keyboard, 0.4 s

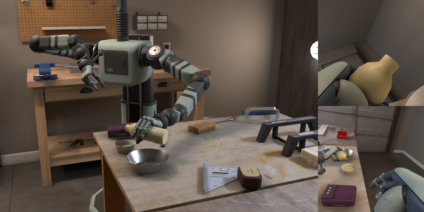R -260 309 1460, 62 76 -17, -26 -1 -97, 37, tips 12 5 104, 12 73 105, 5 37 62, -8 34 55. L -80 423 1138, -50 59 -64, 21 79 57, 21, tips 14 -13 103, 18 -54 107, 3 -39 105, -10 -42 101. Camera 495, 0 26 97, 100 0 0

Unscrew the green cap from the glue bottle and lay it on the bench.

L> a1 f4 k1 l2 x15
